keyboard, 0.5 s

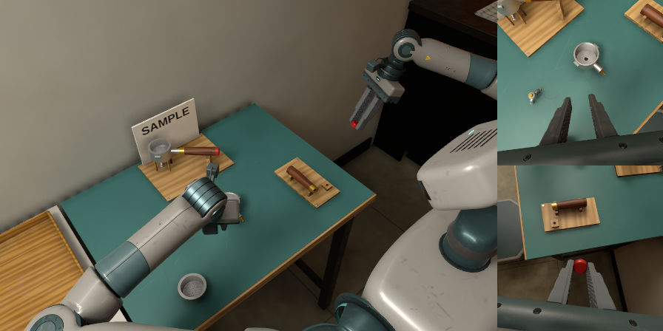R 312 816 950, -35 93 -10, -34 -3 94, 25. L -103 862 611, -2 91 41, 100 0 4, 34. Base. Camera 971, -1 72 69, 100 2 0

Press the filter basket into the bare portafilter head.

R> s1 x10 L> a36 f27 s91 e5 z62
